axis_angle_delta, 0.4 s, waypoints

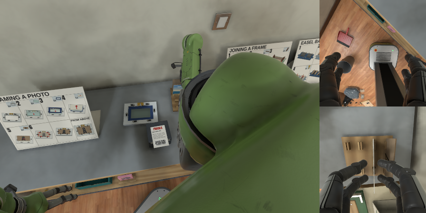R 398 -637 140, 0 1 -100, 71 -71 -1, 20, tips 18 -18 146, 18 18 147, -18 18 146, -18 -18 147. L 346 175 206, 0 0 -100, 0 -100 0, 126, tips 18 74 147, 18 -74 147, -18 -74 147, -18 74 147. Base. Head -48 55. Camera 80 -57 804, 38 -43 -82, -75 -67 0

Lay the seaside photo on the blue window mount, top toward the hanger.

right position: -0.5 -1.0 -0.1; rotation: -0.99 -0.15 0.04 0.8; gripper: 2.0; thumb: 0.0 0.1 0.0; index: 0.0 0.0 0.0; middle: 0.0 0.0 0.0; ring: 0.0 0.0 0.0
left position: 0.0 0.1 0.0; rotation: -0.65 0.76 0.03 0.1
base: 0.0 0.0 0.0
head: 0.2 0.0
